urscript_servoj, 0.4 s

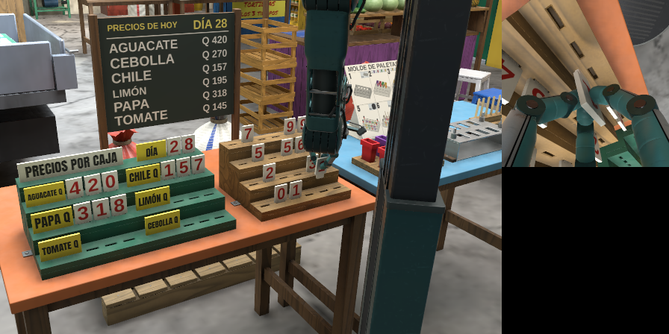R joints 94 10 99 -2 -80 -161, 75 -380 123, 19 16 -97, 33 92 21, 2, tips 0 -8 151, 12 7 153, -6 4 151. Torso joints 808. Base. Camera 60 1063 709, 14 -91 -39, -99 -16 2
servoj([1.6429, 0.1700, 1.7213, -0.0314, -1.3964, -2.8129])
rq_move(251)
set_thumb([0.000, -0.008, 0.151])
set_index([0.012, 0.007, 0.153])
set_middle([-0.006, 0.004, 0.151])
set_torso([0.808])
set_base([0.000, 0.000, 0.0000])

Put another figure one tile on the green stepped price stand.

servoj([1.3993, 0.0791, 1.9816, -0.1426, -1.5948, -2.6050])
rq_move(249)
set_thumb([0.000, 0.005, 0.143])
set_index([-0.011, -0.006, 0.138])
set_middle([0.011, -0.007, 0.138])
set_base([0.000, 0.000, -0.0006])
